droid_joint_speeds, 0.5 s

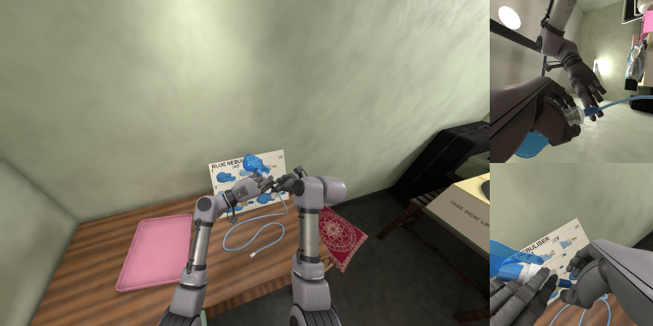R joints 46 -14 86 9 -87 52, 693 -69 308, 13 75 -65, 91 -35 -22, 34, tips 14 21 124, 23 71 125, 5 69 125, -11 40 66, -27 38 59. L joints 35 -9 84 83 -56 -111, 692 -28 330, 80 -57 -18, 30 63 -72, 28, tips 13 -27 123, 23 -70 125, 5 -70 124, -12 -43 56, -28 -40 51. Torso joints 469. Base. Head 6 40. Camera 245 9 793, 76 8 -64, 10 -99 0

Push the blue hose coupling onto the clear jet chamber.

[-0.09, 0.02, 0.10, 0.00, 0.18, -0.05, 0.68, 0.002, 0.005, 0.000, -0.001, -0.003, 0.000, 0.000, 0.000, 0.000, 0.000, 0.000, 0.000, 0.000, -0.002, 0.002, 0.01, -0.04, -0.06, 0.05, 0.06, -0.10, 0.86, 0.000, 0.000, 0.000, 0.000, 0.000, 0.000, 0.000, 0.000, 0.000, 0.000, 0.000, 0.000, 0.000, 0.000, 0.000, 0.000, 0.000, 0.000, 0.000, 0.00, 0.00]
